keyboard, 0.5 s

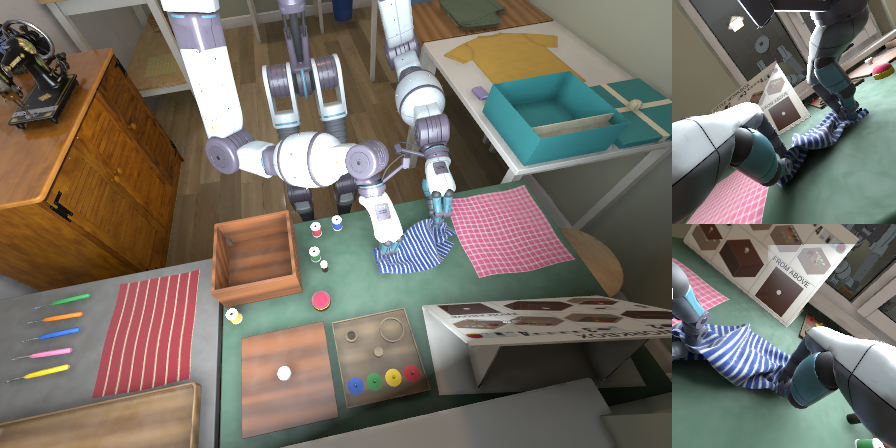R 86 724 412, 0 100 -1, 22 -1 -97, 0, tips 21 53 151, 25 67 153, 9 56 79. L 231 708 481, 6 87 -49, -9 49 87, 0, tips 22 -50 152, 25 -69 153, 9 -56 78. Base. Camera 745, -6 83 56, 100 7 0

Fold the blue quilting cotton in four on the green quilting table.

R> a9 r36 q1 thumb -2 -22 9 index -4 22 10 middle -1 -2 14 L> d4 r19 s14 i8 e1 j1
